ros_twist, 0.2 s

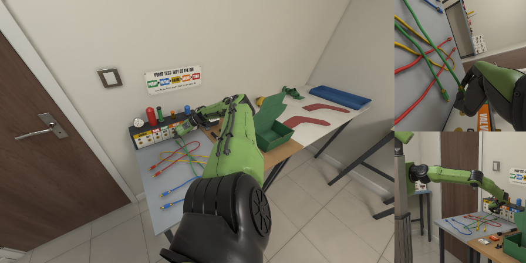R 412 -599 60, 55 -15 -82, 41 91 11, 2, tips 18 34 106, 18 58 108, 6 45 63, -10 43 56. Base. Head -69 40. Camera 81 -79 611, 28 -71 -64, -93 -36 0

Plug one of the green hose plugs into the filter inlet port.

twist: {linear: {x: -0.133, y: -0.200, z: 0.011}, angular: {x: -0.14, y: -0.23, z: -0.17}}
gripper: {position: 0.000}
thumb: {thumb_x: 0.004, thumb_y: 0.025, thumb_z: -0.015}
index: {index_x: 0.004, index_y: -0.015, index_z: -0.015}
middle: {middle_x: 0.000, middle_y: 0.000, middle_z: 0.000}
ring: {ring_x: 0.000, ring_y: 0.000, ring_z: 0.000}
cmd_vel: {linear: {x: 0.000, y: 0.000}, angular: {z: 0.00}}
head: {pan: 0.00, tilt: 0.00}
